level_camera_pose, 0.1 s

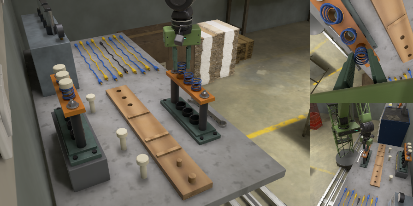R 72 423 883, 0 100 0, -100 0 -9, 30. Base. Camera 600, -2 53 85, 100 4 0
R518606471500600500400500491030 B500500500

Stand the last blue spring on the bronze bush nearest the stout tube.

R518607471500600500400500491020
